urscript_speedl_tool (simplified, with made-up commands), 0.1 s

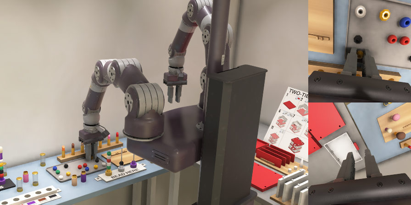R 122 661 1965, 0 100 -1, -93 0 -38, 26. L -225 881 1804, 0 100 0, -79 0 -62, 17. Base. Camera 902, 2 33 94, 100 -5 0

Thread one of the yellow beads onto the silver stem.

right: speedl(in_tool([0.000, 0.000, 0.000, 0.00, 0.00, 0.00]), a=5)
right: rq_move(185)
left: speedl(in_tool([0.004, 0.002, -0.160, 0.00, 0.00, 0.00]), a=5)
left: rq_move(226)
set_base([0.000, 0.000, 0.00])
